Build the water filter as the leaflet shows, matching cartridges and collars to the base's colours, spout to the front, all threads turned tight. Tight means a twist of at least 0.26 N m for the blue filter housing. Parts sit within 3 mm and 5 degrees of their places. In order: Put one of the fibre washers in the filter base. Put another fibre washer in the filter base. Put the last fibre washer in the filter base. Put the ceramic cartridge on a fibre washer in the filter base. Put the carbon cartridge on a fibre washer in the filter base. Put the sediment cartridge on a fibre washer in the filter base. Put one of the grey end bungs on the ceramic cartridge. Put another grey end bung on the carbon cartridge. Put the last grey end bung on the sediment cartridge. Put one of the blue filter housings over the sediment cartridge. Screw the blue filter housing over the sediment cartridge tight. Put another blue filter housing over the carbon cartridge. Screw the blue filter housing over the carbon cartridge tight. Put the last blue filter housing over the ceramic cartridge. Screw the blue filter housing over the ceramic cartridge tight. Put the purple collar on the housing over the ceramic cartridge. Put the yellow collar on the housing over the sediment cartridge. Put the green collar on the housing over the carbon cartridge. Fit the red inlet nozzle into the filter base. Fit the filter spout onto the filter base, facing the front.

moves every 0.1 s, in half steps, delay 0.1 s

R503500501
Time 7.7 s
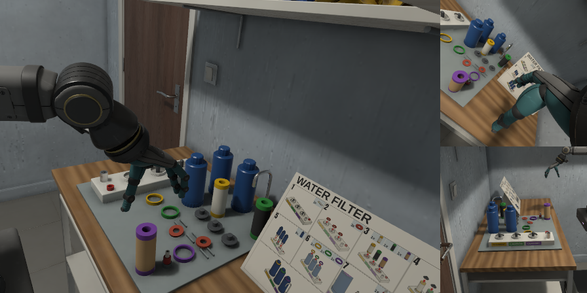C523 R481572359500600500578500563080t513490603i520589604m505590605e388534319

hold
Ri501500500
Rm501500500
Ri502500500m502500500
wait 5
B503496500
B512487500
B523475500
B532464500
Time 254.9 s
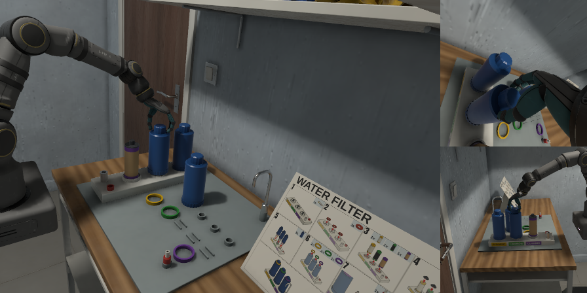C523 R457594503499600499599501510053t512506604i520571606m506572605e384523443

R503498497502384499500
R504498498502390499500
R506496499500394500500
R506498499501390502500
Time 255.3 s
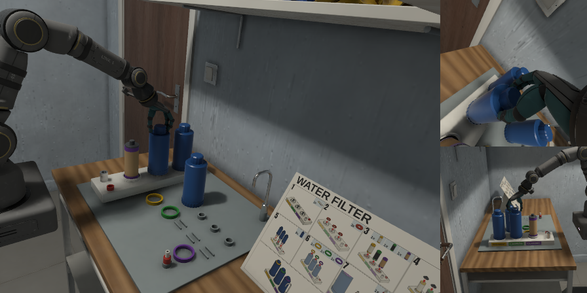C523 R457595503500600499570501572053t512506604i520571606m506572605e390518430

R504498500502384504500
R503496503503376503500
R503496503504370505500
R503496501504366505500
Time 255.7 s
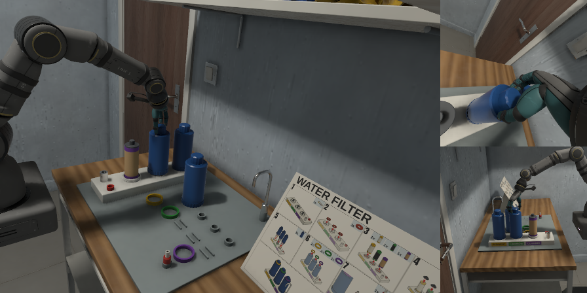C523 R457594503501600498508502600053t512506604i520571606m506572605e404521425

R504498498502366504500
R504500498502370504500
R502500499501378502500
R501502497501402502500
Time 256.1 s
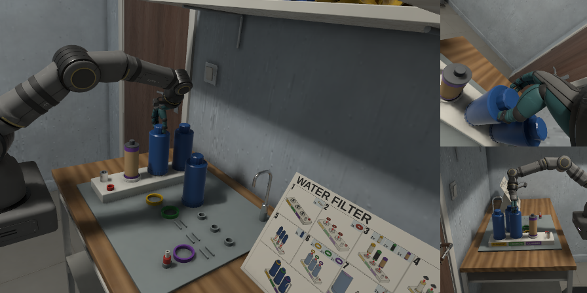C523 R457594504501600500434501575053t512506604i520571606m506572605e420535430

R500502496500440500500
hold
hold
Rt501506500i500496500m500495500
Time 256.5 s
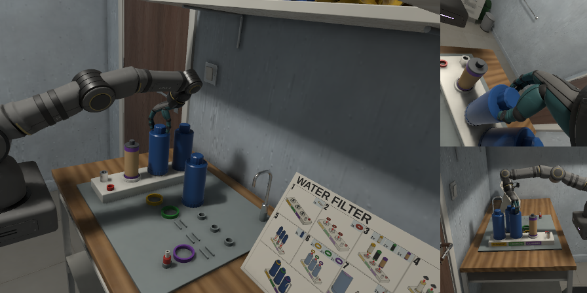C523 R457594503500600500412500548053t512506604i520571606m506572605e425550440

Rt501511500i500490500m500489500
Rt500512500i500488500m500488500
Rt500511500i500489500m500489500
Rt500506499i499499499m500499499
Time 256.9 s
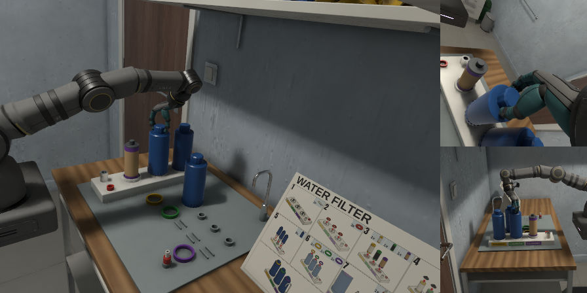C523 R457594503500600500412500548037t513514605i520563606m506563606e425550440

Rt501519496i499494498m499494497
Rt503531490i498488496m499488495
R500498500t503531489i498485496m499486495
R498498501500516500500t503533488i498482495m500483494
R498498501500550500500
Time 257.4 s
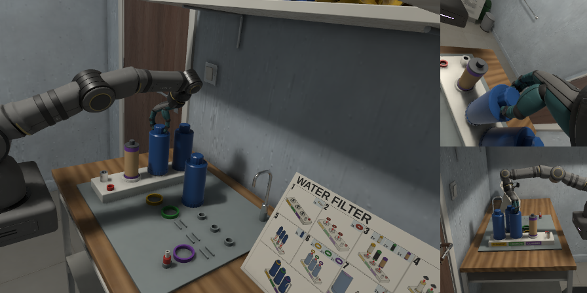C523 R458594503501600500412500548034t513516604i520563605m505563605e425550440

R498496501500584500500i498482496
R500498500500610500500
R500498500501624502500
R500498500502632499500
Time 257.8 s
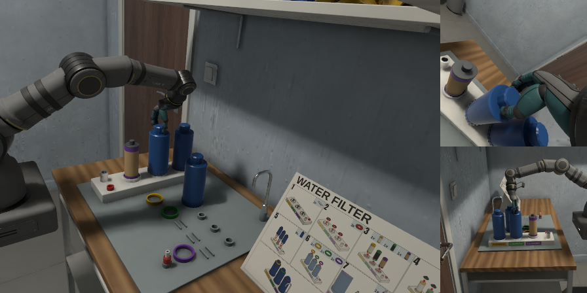C523 R458594503500600499438501578034t512516604i521562605m505562605e421537430

R500498500502634499500
R500500500500632500500
R500500500500626500500
R500500500500618500500t506534488m499484495
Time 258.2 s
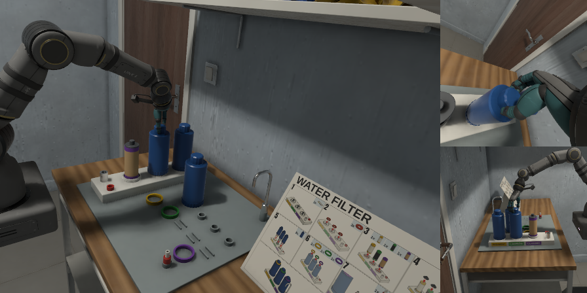C523 R457594503500600499512501599034t511516604i520562605m505562605e406522424

R500500500501612497500
R500500500502608499500
R500500500499608498500
R500500500499612498500
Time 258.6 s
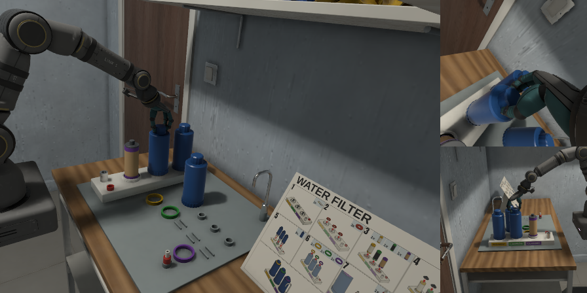C523 R457595503499600500572501569034t511516604i520562605m504563605e392518429

R500500500497622497500e451532584
R502498499497630497500
R502498499497634497500
R500498500497634497500
